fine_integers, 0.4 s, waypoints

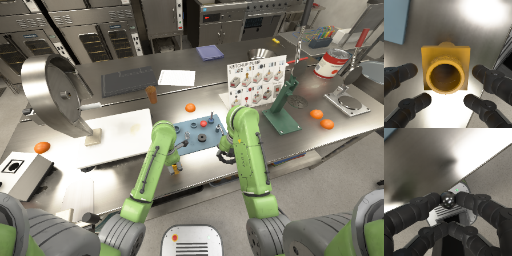R 402 -154 168, 0 0 -100, -34 -94 0, 14, tips 18 -14 146, 18 15 146, -18 5 146, -18 -6 146. L 400 90 99, 0 0 -100, -86 -51 0, 57, tips 18 33 146, 18 -40 146, -18 -26 147, -18 26 147. Base. Head 0 53. Camera 106 -1 770, 60 -1 -80, -1 -100 0
40191,-15363,16811,-30921,5367,5,1358,1842,-1440,14643,1842,1518,14630,-1842,523,14575,-1842,-557,14598,39972,9028,9946,27292,-15518,4,5679,1847,3264,14641,1842,-4015,14611,-1842,-2619,14654,-1842,2618,14654,0,0,0,-86,9212

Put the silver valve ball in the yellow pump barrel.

40198,-15351,16814,-30930,5370,3,43,1842,-331,14191,1842,-220,13944,-1842,-929,13887,-1842,939,13867,40429,8551,10116,27293,-15516,9,4632,1847,3040,14640,1842,-3160,14663,-1842,-2927,14642,-1842,2925,14643,-14,-1,0,-83,9211
